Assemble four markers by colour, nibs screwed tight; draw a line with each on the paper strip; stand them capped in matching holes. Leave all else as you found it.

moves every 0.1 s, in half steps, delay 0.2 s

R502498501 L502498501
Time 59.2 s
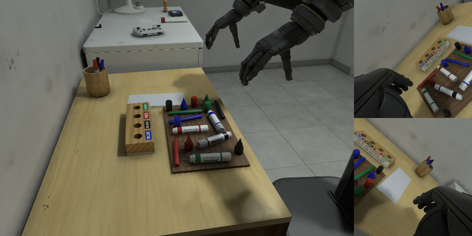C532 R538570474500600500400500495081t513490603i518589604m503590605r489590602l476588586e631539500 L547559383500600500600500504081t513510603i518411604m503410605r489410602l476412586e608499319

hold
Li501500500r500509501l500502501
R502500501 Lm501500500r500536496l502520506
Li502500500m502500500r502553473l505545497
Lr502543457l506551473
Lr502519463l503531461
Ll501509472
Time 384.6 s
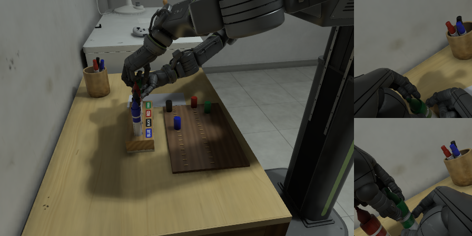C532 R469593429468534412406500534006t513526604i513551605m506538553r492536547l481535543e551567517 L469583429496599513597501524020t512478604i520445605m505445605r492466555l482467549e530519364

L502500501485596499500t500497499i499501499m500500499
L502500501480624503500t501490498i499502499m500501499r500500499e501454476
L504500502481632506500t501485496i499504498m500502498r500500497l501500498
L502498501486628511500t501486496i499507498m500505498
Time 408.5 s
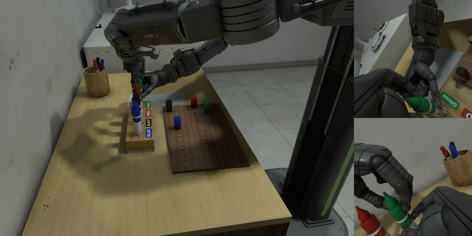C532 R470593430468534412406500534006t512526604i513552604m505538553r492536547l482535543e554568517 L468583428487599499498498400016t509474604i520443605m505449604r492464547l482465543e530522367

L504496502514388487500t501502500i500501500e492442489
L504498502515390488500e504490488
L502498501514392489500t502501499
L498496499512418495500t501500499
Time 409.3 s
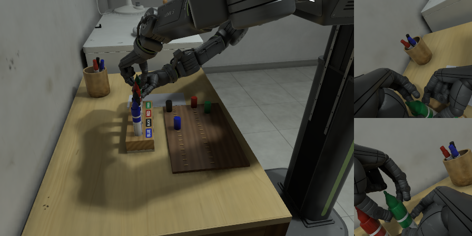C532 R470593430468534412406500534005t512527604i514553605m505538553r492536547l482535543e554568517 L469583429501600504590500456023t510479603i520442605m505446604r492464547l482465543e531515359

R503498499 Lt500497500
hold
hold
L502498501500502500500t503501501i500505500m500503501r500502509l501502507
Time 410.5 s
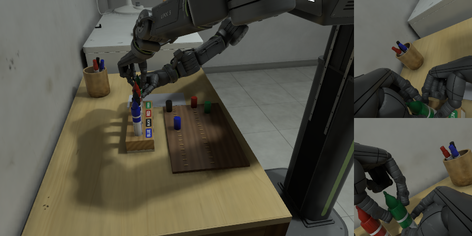C532 R470593430468534412406500534006t513527604i513553605m505538553r492536547l482535543e554568517 L469583429500600500577500436017t513481605i520451606m505451606r492466556l482467550e531513359

L504498500495570511500t499483495i498509496m499507496r500500497
L506500501496570512500l500500498
L507498499496570512500t498485496i499511496m500505497r500500498l501500498
L507500499497570510500r500500498
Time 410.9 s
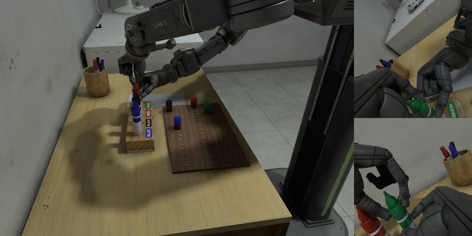C532 R470593430467534412406500535006t513527604i513553605m505538553r492536547l482535543e554568517 L469583429495600498550500414014t515478604i520449606m505453605r492466554l482467548e531515360

L505500498497568510500t496486496r500500498l500500498
L505498498499548506500
Ri506470484 L504498500500528504500t494486496i497512496m501504499r500500498l500500498
R502498501500500500500 L503498499500492500500
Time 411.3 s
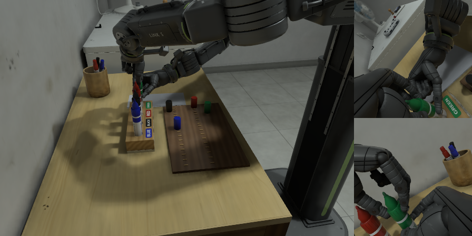C532 R470593430467534412406500535006t513526605i513552604m505538553r492536547l482535543e554568517 L469583429489599499513500401013t516477604i521449606m504454604r492466551l483467546e531521362

Lt499487496m500502499r500500498
hold
hold
Lr499499499l500499499
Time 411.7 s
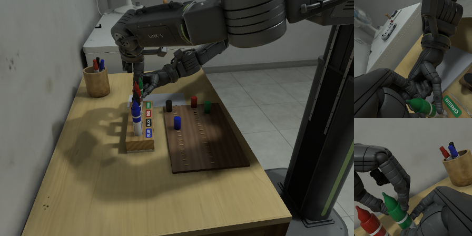C532 R470593430467534412406500535006t513526605i513552604m505538553r492536547l482535543e554568517 L469583429488599500508501400012t512476604i521449606m505454604r492466549l482467544e531522363

Rt503526489i503480491 Lt500492498i498508498m500501500r500499499
Rt501506499i501495499 Lt500498500i500502500r501500500l500500501
Rt500499500i498500500 L503500499t500501500i500499500m500499500r500501501l500501501
Rt499499500i494502500 Lt499501500i500499500m500498500
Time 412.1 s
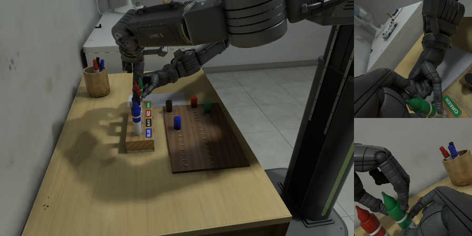C532 R470593430467534412406500535007t514526605i520552605m505538553r492536547l482535543e554568517 L469583429488599500509501400013t513477604i521448606m505454605r492465548l482466543e532522363

Rt500499499 Lt500502500i500498500m500497500
Rt500499499i499502499 Lt500503500m500497500
Rt500493499i499507500m500499502r500500501l500500501 Lt500506500i500492499m500489500r500500501l500500501
Rt500493500i499508501m500500505r500497503l500498504 Li499492499m500488500r500500502l501501502
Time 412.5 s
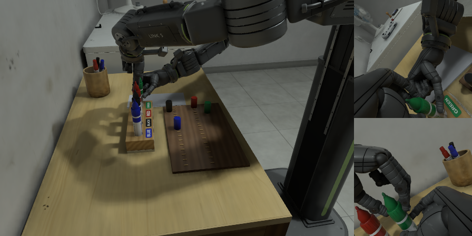C532 R470593430467534412406500535011t513523605i514554605m505538553r492536547l482535543e554568517 L469583429488599499509500400016t512478604i521446606m505452605r492466549l482467544e532522363

Rt500496500m500500505r500498505l500499503 Lt500503500i499494499r500499504l500500504
Ri500501500m500500505r500499503l501499505 Lt501500500i499499500r500500503
R504498502t500501500i500499500m500500504r500500502 L503494499t500499500m500498501r500500503l500500502
R507494513502500501500m500499504r500500502l501499503 L504482500t500499500l500500501
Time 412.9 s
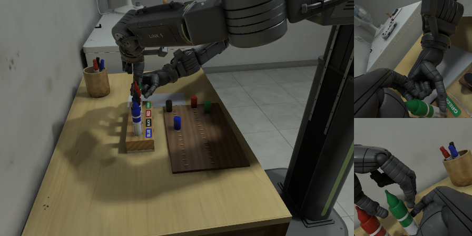C532 R470593430467534412406500535020t513517604i513562605m505537558r492534551l481534546e554568517 L469583429488599499509500400032t512483604i520438605m505440605r492466552l482467547e532522363

R517486529507496504500 L506468501501498503500r500500502l500500501
R531476554522490509500r500500502l500500501 L511450501504498509500l500500501
R551470576539482516500r500500502 L517446502506496523500
R577470591560474524500 L526468502509492547500l501500501e527474430
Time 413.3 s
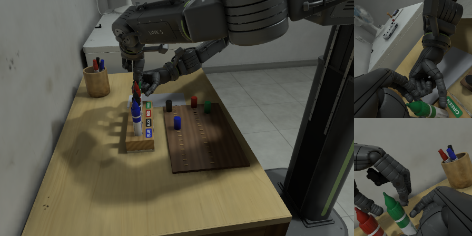C532 R471592433468536412406498534019t513517604i513561605m505536562r492534553l482533549e554567519 L469580429487599500509501400031t512483604i520439606m505439606r492466554l482467549e532521362

R595478591570468529500 L534496504511488566500e535490428
R593490577566468529500r500500501 L540520509510490568500e543534441
R583500558555470524500 L541530516506492564500e557598464
R573506546546474519500 L534538517501490559500e574648486
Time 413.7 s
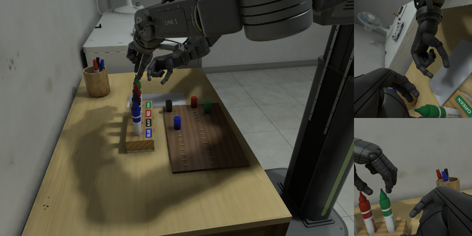C532 R484588448473559424404476516019t513517604i513561605m505536562r492534555l482533550e554555539 L472576429460592501514507401031t512483604i520439606m505439606r492466555l482467550e535517352

R577514544548472520500 L527546514494482564500e598684514
R591528546560466528500 L521556511482472574500e626706553
R602544547569458533500 L519560507470464581500e650708597
R594560539572454535500 L507556499462460579500e646674622
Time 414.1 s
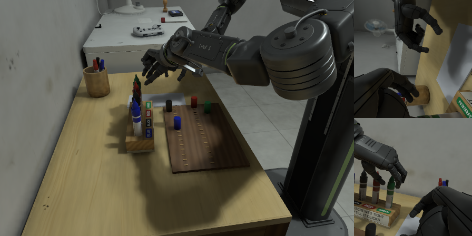C532 R497590457475576440408463491019t513517604i513561605m505536562r492533555l482533550e557545550 L477582433430572498515513402031t512483604i520439606m505439606r492466555l483467550e547537348

R574568531567456532500 L493548492461460568500e617622623
R549562518553466525500 L477538484467470546500
R527546509536476518500 L466526483477480527500
R513524502520486510500 L464516482488490514500
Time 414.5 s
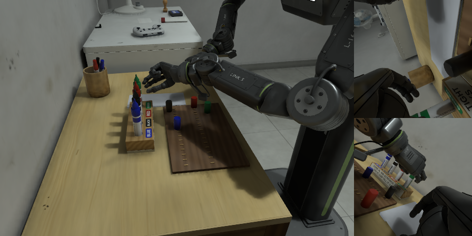C532 R510599464471589464421457457019t513517604i513561605m505536562r492533555l482533550e560539555 L477589433411538474530505405031t512482604i520439606m505439606r492466555l483467550e569567364

L472510485
hold
hold
hold
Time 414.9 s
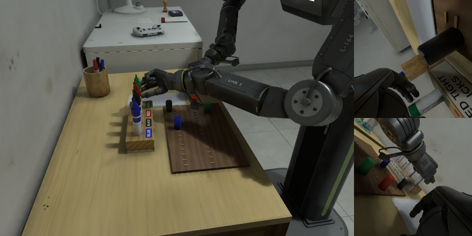C532 R513605466466591475430459442019t513517604i513561605m505536562r492533555l482533550e560540555 L470592429410524464537501407031t512482604i520439606m505439606r492466555l483467550e571570372

hold
Rt507503501i500506500m500500502
Rt528517497i500521499m499504518r500498506l500499502
Rt542534485i502542489m498533541r498513534l499501516
Rt536548470i507547480m498577530r495553544l492524536
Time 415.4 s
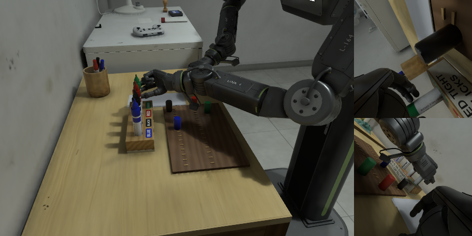C532 R513605466467591475430459442019t517519605i513565606m505536564r492533556l482533550e560540555 L470592429410524464538501407031t512482604i520439606m505439606r492466555l483467550e571570372

Rt510552463i507533481m499583505r494581522l485561525
Rt492538471i507515489r496570495l486565505
Rt486521485i504508493m501520487l490542488
Rt492506496i502505495m501508492l498515490
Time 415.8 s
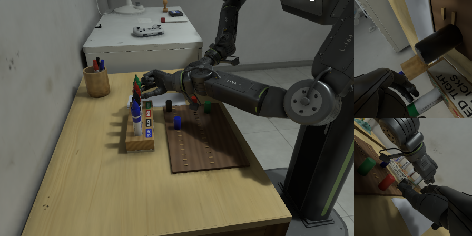C532 R513605466467591475430459442028t560574571i519614587m503615598r486597599l471573588e560540555 L470592429410524464538501407031t512482604i520439606m505439606r492466555l483467550e571570372

Rt495502500m500505495r500507494l499506494 Lt500499500i500503500m500502500
R501508498r500505495l500504496 Lt500495500i500506500m500506500
R501520498r500503496 L501500498i500506499
R499540497499500497500t500501500r500502497 Lt500496500i500507499m500506499
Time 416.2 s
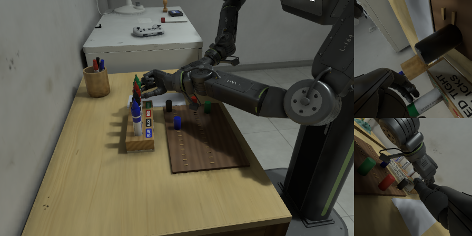C532 R513605466467591475430459442025t547586563i522620582m504628586r486620584l466602573e560540555 L470592429410524464538501407029t512482604i520441606m505440606r492466555l483467550e571570372

R496560498499498497500t500501499r499502497e499530479 L499502497t500496500i500506500m500506500
R495570497499498497500e501536476 Lt500496500i500500501m500505500
R496572498499498497500e502538474 Lt500501500i500498500m500503500
R499560497r500502497 Lt501494498i499504498m500502498
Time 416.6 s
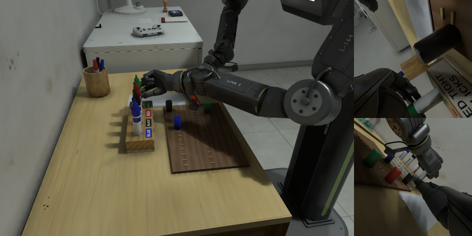C532 R513611466468591475429459442025t547587563i522621581m503629586r486620584l466603572e560543553 L470592429410524464538501407019t512478604i520447605m505447605r492466555l483467550e571570372

R500544500 L501498498t502487497i499508498m500505497r500500498l500500498
R500526500 L503488499t502481494i499510497m500507496
R501514498 L503474499r500500497
L503458499505500498500i498510497m500508497l501500498
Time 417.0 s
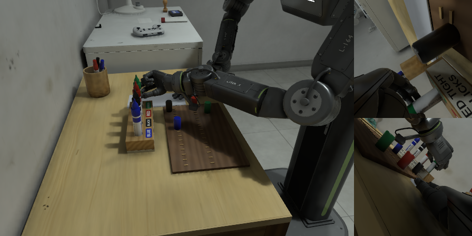C532 R512623465469591474429460442025t546587563i522621581m503629586r485619585l466603572e561549549 L470592429410524464538501407016t512476604i520447605m505448605r492466554l482467549e571570372

L501446498512500495500i498510497r500500498
Rr500501498 L503446504531500487500r500500498l501500498
Rr500501498 L506452510554500478500
Rm501500500r500501497 L510464521575498469500m499509496r500500498l500500498
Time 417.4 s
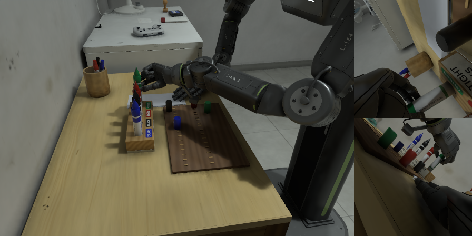C532 R512624465469591474430459442025t546587563i522621581m503629586r485621583l466603572e562550548 L470586429410527465538504407015t512475604i520447605m506448605r492466551l483467547e569569370

Rr500501497 L515476532590498461500
Rr500501497 L519486546598498454500
Rr500500498 L524494557600496450500t503484495r499499498l500499499
Rr500500497 L528504568600496445500
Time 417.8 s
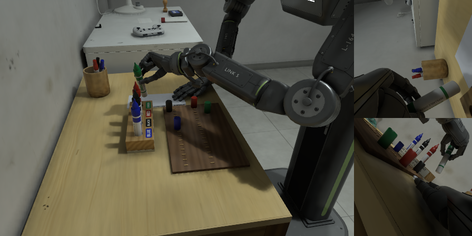C532 R512624465469591474430459442025t546587563i522621581m504629585r485621583l466603572e562550548 L471581434419556482542535417015t512475604i520448605m505448605r492467549l483467545e569569369

Rr500501496 L530512574597494442500
Rr500501496 L530518578595494438500
Rm500499501r500501499 L531522581593492437500m500508497r500499499l500499499e513512554
Rr500501500 L532526582588490433500
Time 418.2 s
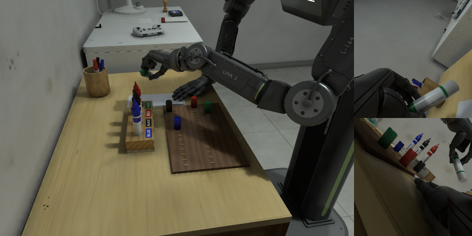C532 R512624465469591474429459442025t546587563i522621581m504629585r485621581l466603572e562550548 L476583445438577515558558443015t513476604i520447606m505448605r492466548l482466544e571571375

Ri501499501 L531530579587490430500
Rr500499502 L528534573583490426500
Rr500498503 L524536564582488423500
Rr500499502 L518534552576488422500e492496529
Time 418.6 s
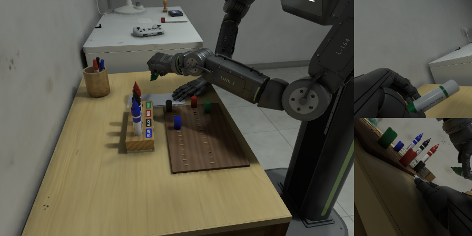C532 R512624465469591474430459442025t546587563i522621581m504629585r485623579l466603572e561550548 L482587460467576555582552477015t513476604i520448606m506448605r492465547l482465543e574573385

Rm499499501 L516534540570486424500e487494516
L511528526558488435500e485494508
L507522513543492448500e487494500
Ri500499501m499499502 L504512505525496468500e488494496
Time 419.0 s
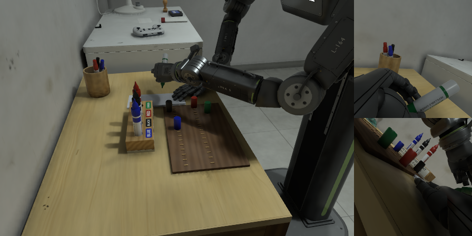C532 R512624465469591474429459442025t546587563i523621581m504629585r485622582l466603572e561550548 L486593472493549587600510502015t513476604i520448606m506448605r492465547l482465543e573573391

L502504501513498484500e491496495
hold
Rm500499500
Ri501499502m500500499 Lt501483495r500499500
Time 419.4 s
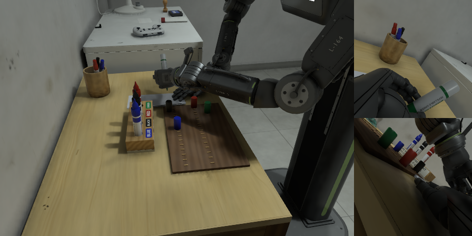C532 R512624465469591474430459442025t546587563i522621581m503629585r485622582l466603572e561550548 L487595474499535594599490505015t513476604i520448606m506448605r492465547l482465543e571572391

hold
Rm500500499
Ri500499501m500500499
Ri500500499m500500498
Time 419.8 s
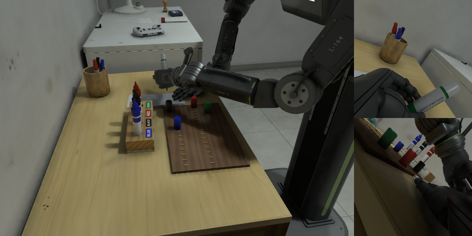C532 R512624465469591474430459442025t546587563i523620582m503629586r485622582l466603572e562550548 L487595474499535594599490505015t512476604i520448605m506448605r492464547l482465543e571572390

Ri501500500m500500498 L504502497
Ri500500501m500500497 L506512496
Rm500501496 L507522495500502500500
Ri499500499m500501495 L505522496
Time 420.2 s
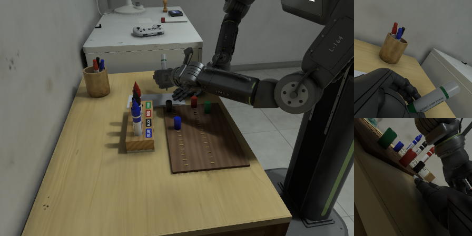C532 R512624465469591474430459442025t546587563i523621581m503629586r485622582l466603572e562550548 L487595474499535594599490505015t512476604i520448605m506448605r492464547l482465543e571572390

Ri500501498m500499500 L499516497
Ri500501498m500499503 L494510499
Rm500499503 L487508498
Ri500501498m500499503 L475504496
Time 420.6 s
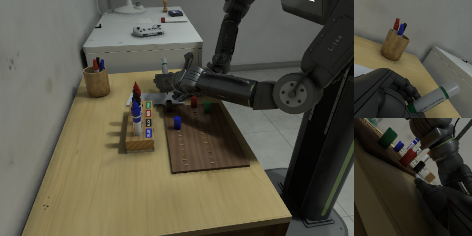C532 R512624465469591474430459442025t546587563i523621582m503629583r485622582l466603572e562550548 L487599473500535594599490504015t512476604i520448605m506448605r492464547l482465543e570572389

Ri500501497 L464502495
Ri500501497m500500501 L457500496
Ri500501497 L454500494
Ri500501496 L454500494
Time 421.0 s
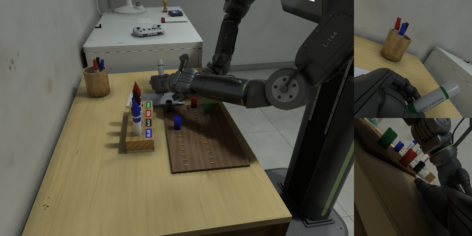C532 R512624465469591474430459442025t546587563i523621582m503629585r485622582l466603572e561550548 L482600473500535594599490504015t512476604i520448605m506448605r492464547l482465543e565569389

Ri500502495 L454500492e450464510
Ri500501497m501499501 L453500491e454466519
Ri500499502 L452500493e460468529
Ri500497505 L454500494e466470541
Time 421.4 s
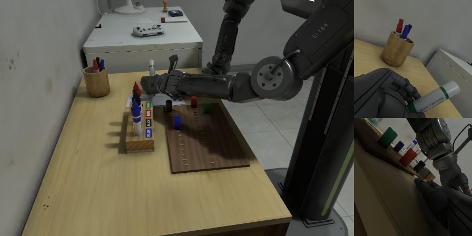C532 R512624465469591474430459442026t546587563i523622578m503630585r485622582l466603572e562550548 L474600472500535594599490504015t512476604i520448605m506448605r492464547l482465543e557564390

Ri500498503 L457500496e470470545
Rm500498502 L469498495e476474535
L481496497
L492486498
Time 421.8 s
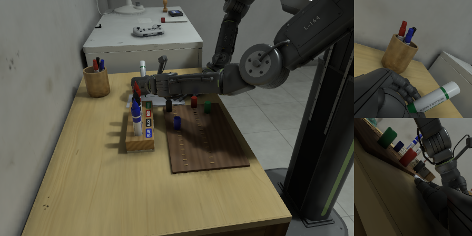C532 R512624465469591474429459442025t546587563i523621581m504629585r485622582l466603572e561550548 L466601471500535594599490504015t512476604i520448605m506449605r492464547l482465543e550559395

L498476499
L501464498e479484458
Ri500500501 L504460497e473476448
L505472498
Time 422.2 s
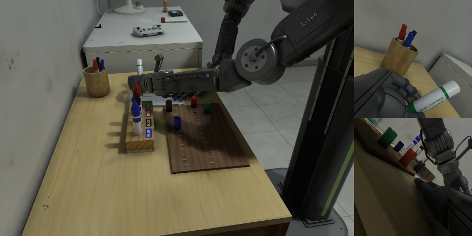C532 R512624465469591474430459442025t546587563i523620581m503629585r485622582l466603572e561550548 L464598471500535594599490504015t512476604i520448605m506448605r492464547l482465543e548557396

Rm501498502
hold
Ri500500499
Ri500499500 L504496497
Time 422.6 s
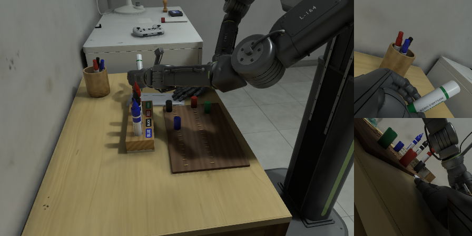C532 R512624465469591474430459442025t546587563i523621581m503629585r485622582l466603572e562550548 L464594471499535594599490504015t512476604i520448605m506448605r492464547l482465543e545554390

hold
Rm500498503
hold
L503496499498502508500t502485495i499508497m499507497
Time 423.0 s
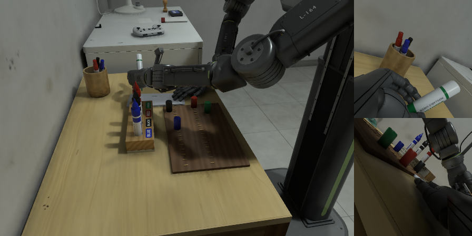C532 R512624465469591474430459442025t546587563i523620581m504629585r485622582l466603572e562550548 L464594471499535594599490504015t512476604i520448605m506448605r492464547l482465543e545554389

L504492497495502518500t502487496m499506497
L505486494490502537500i499507498m499506498e524526501
L508480488482502558500t502488497m500505498e541540503
L509474478472500578500t502489497i499506498e558552505
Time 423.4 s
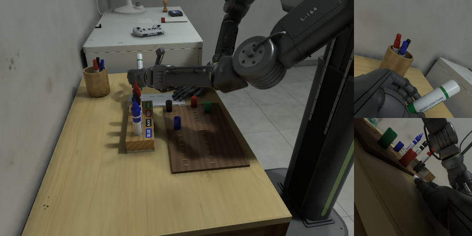C532 R512624465469591474430459442025t546587563i523620581m504629586r485622582l466603572e562550548 L464594471498537593600496503015t512476604i520448605m505449605r492464547l482465543e546554390

L510470467464498587500e571558510
L512468454455494592500e574556504
Rm500497502 L515468445447490590500t501490497m500504498e575550503
L516470438440484586500e574544495
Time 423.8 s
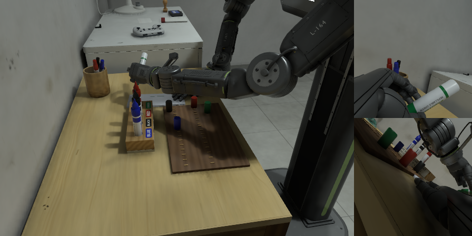C532 R512624465469591474430459442025t546587563i523620581m504629586r485622582l466603572e562550548 L465590468480547586592539500016t513476604i520447605m505448605r492464547l482465543e554562390

L517470432434482581500e573538494
L518472430429480574500
Rm500498503 L517472428423478566500
Rm500497503 L515472431418478559500
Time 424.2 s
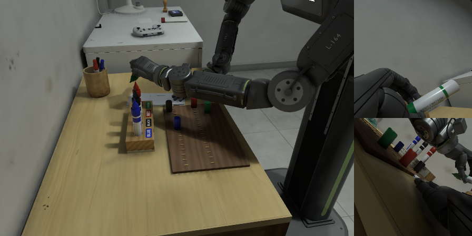C532 R512624465469591474430459442024t546587563i523620581m504628585r485622582l466603572e562550548 L466586457448557563564576484016t513477604i520448605m505448605r492464547l482465543e566570388

Rm500498503 L514476433415478553500e470468374
L513482435409478546500e448446372
L515492436405480537500e446440394
L513498444400482528500
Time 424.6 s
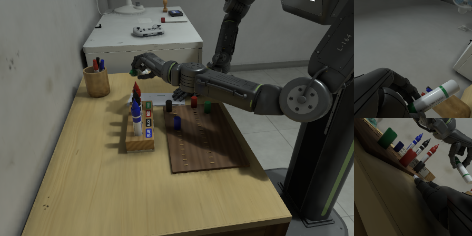C532 R512624465469591474430459442025t546587563i523620581m504629585r485622582l466603572e562550548 L468581444421556526540578452016t513477604i520448605m505448605r492464547l482465543e569570375

L510504449398486520500
L507506461400490512500
L507510470403494504500e432430479
Rm499497503 L505510482417496500500e429428493
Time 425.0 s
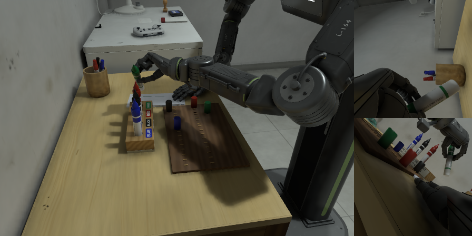C532 R512624465469591474430459442025t546587563i523620581m504629585r485622582l466603572e562550548 L469581434412546487536546419016t513477604i520448605m505448605r492464547l482465543e560560360

L502508487437498497500e436432501
L502504492461500498500e453450505
L502502496481500497500
hold
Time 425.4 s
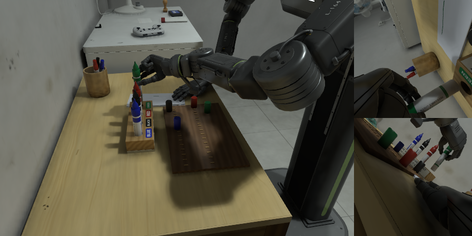C532 R512624465469591474430459442024t546587563i523620581m504629586r485622582l466603572e562550548 L469582430412534466538506408016t513477604i520448605m505448605r492464547l482465543e548548358

L503498499498500499500
hold
hold
L500500500498500499500
L500504500e491490504
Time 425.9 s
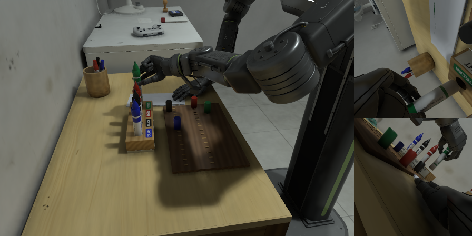C532 R512624465469591474430459442024t546587563i523620581m504629585r485622582l466603572e562550548 L470582429413533465538500407016t513477604i520448605m505448605r492464547l482465543e545545358

L500506500496500500500t500490498i500506499e487486507
L501506498e486484506
hold
hold
